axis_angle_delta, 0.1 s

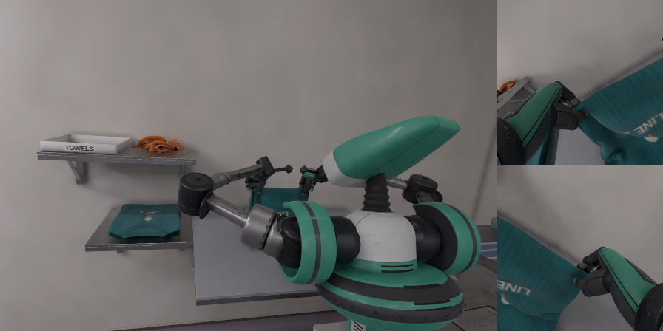R 614 -45 1024, 34 6 -94, 94 -2 34, 3, tips 15 41 123, 22 59 126, 4 60 125, -13 54 123, -27 55 109. L 615 169 1026, 36 -8 -93, -93 -2 -36, 0, tips 19 -43 123, 16 -60 126, 4 -55 125, -13 -50 122, -27 -52 109. Base. Camera -484 488 1354, 95 -23 -19, -22 -97 9

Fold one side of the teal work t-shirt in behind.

right position: 1.9 0.0 -1.9; rotation: -0.30 -0.95 -0.10 0.5; gripper: 0.0; thumb: 0.4 2.9 -1.5; index: -0.2 -1.9 -0.8; middle: 0.1 -1.0 -0.4; ring: 0.0 -0.1 -0.2; little: 0.0 0.0 0.0
left position: 1.9 0.1 -1.9; rotation: -0.24 -0.97 0.04 0.8; thumb: 0.0 -2.8 -1.5; index: 0.4 2.2 -0.9; middle: 0.1 0.9 -0.4; ring: 0.0 0.0 0.0
base: 0.0 0.0 0.0
